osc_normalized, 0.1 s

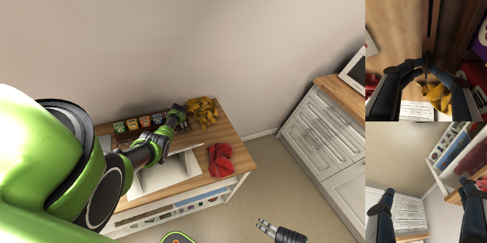R 368 -240 122, 32 17 -93, -1 98 18, 126, tips 0 -75 146, 12 74 147, -12 74 147. L 683 394 53, 14 -19 -97, 70 71 -4, 10, tips 0 14 145, 12 -13 146, -12 -13 146. Base. Head 32 52. Camera 97 41 975, 52 33 -79, 53 -85 0

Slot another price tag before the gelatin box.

[0.000, 0.000, 0.000, 0.000, 0.000, 0.000, -1.00, 0.000, 0.000, 0.000, 0.000, 0.000, 0.000, 0.000, 0.000, 0.000, 0.000, 0.001, 0.049, 0.000, 0.000, 0.000, 0.83, 0.000, 0.000, 0.000, 0.000, 0.000, 0.000, 0.000, 0.000, 0.000, 0.000, 0.000, 0.000, 0.000, 0.000]
